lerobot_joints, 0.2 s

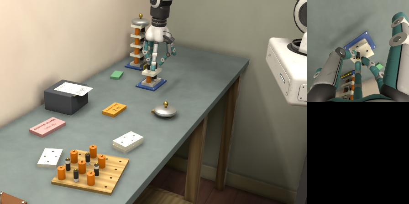R joints 46 58 74 0 47 -25, 518 -469 108, 2 -1 -100, 94 -35 2, 22, tips 0 -19 147, 106 -35 134, 11 15 147, -11 16 147, -106 -35 134. Torso joints 778. Camera 437 1116 673, 5 -90 -43, -100 -8 5
{"j1.pos": 45.7, "j2.pos": 57.9, "j3.pos": 73.7, "j4.pos": 0.2, "j5.pos": 47.0, "j6.pos": -25.3, "grip.pos": 14, "thumb_x.pos": 0.0, "thumb_y.pos": -18.9, "thumb_z.pos": 146.6, "index_x.pos": 106.3, "index_y.pos": -34.6, "index_z.pos": 134.4, "middle_x.pos": 11.1, "middle_y.pos": 15.2, "middle_z.pos": 146.6, "ring_x.pos": -11.0, "ring_y.pos": 15.5, "ring_z.pos": 146.5, "little_x.pos": -106.2, "little_y.pos": -34.6, "little_z.pos": 134.4, "t1.pos": 778.4}

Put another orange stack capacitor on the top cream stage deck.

{"j1.pos": 44.3, "j2.pos": 54.6, "j3.pos": 77.4, "j4.pos": -0.6, "j5.pos": 46.7, "j6.pos": -23.9, "grip.pos": 18, "thumb_x.pos": 0.0, "thumb_y.pos": -22.6, "thumb_z.pos": 146.2, "index_x.pos": 111.7, "index_y.pos": -36.5, "index_z.pos": 130.3, "middle_x.pos": 12.9, "middle_y.pos": 17.9, "middle_z.pos": 146.5, "ring_x.pos": -12.6, "ring_y.pos": 18.2, "ring_z.pos": 146.1, "little_x.pos": -112.3, "little_y.pos": -36.6, "little_z.pos": 129.4, "t1.pos": 778.4}
